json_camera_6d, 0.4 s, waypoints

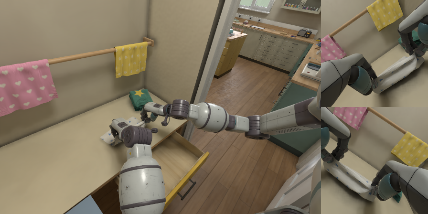R -84 75 925, -37 60 71, -70 -68 21, 0, tips 20 52 152, 30 68 155, 5 65 153. L -209 146 805, -33 57 75, 59 75 -31, 0, tips 22 -52 151, 28 -72 154, 6 -69 153. Base. Camera 1526, 12 -78 -61
{"right": {"position": [-0.084, 0.075, 0.925], "rotation": [-0.607, 0.420, -0.674, -0.701, -0.683, 0.205], "gripper": 0.000, "thumb": [0.020, 0.052, 0.152], "index": [0.030, 0.068, 0.155], "middle": [0.005, 0.065, 0.153]}, "left": {"position": [-0.209, 0.146, 0.805], "rotation": [0.741, -0.339, 0.580, 0.587, 0.747, -0.312], "gripper": 0.000, "thumb": [0.022, -0.052, 0.151], "index": [0.028, -0.072, 0.154], "middle": [0.006, -0.069, 0.153]}, "base": [0.000, 0.000, 0.000]}

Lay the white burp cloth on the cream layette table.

{"right": {"position": [-0.061, 0.119, 0.926], "rotation": [-0.607, 0.422, -0.673, -0.689, -0.702, 0.181], "gripper": 0.000, "thumb": [0.026, 0.086, 0.136], "index": [0.029, 0.043, 0.143], "middle": [0.006, 0.055, 0.148]}, "left": {"position": [-0.187, 0.189, 0.807], "rotation": [0.741, -0.342, 0.578, 0.577, 0.765, -0.287], "gripper": 0.000, "thumb": [0.026, -0.081, 0.136], "index": [0.029, -0.050, 0.144], "middle": [0.006, -0.061, 0.149]}, "base": [0.000, 0.000, 0.000]}
